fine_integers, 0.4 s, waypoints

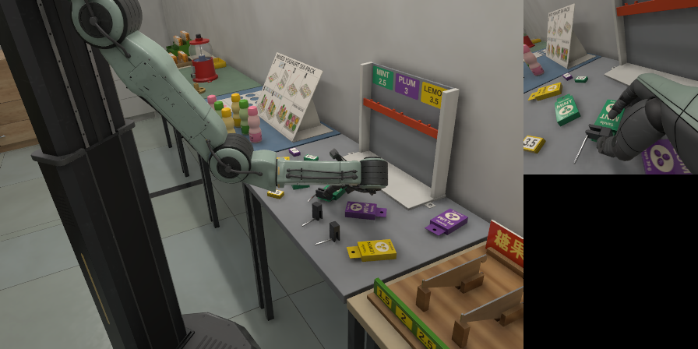R 431 367 55, -69 9 -72, 14 99 0, 22, tips 19 28 149, 20 86 150, 8 52 89, -14 49 80. Base. Camera 807 -652 715, -45 75 -48, 88 47 -10
43051,36696,5469,-1631,-23652,-600,2227,1927,2769,14873,1955,8588,15021,811,5224,8914,-1353,4878,7978,0,0,0

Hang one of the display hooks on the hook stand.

42079,36850,3632,-1669,-23716,-650,1161,1876,3497,14870,2015,7772,15024,804,5227,8928,-1351,4878,7989,-3,0,0
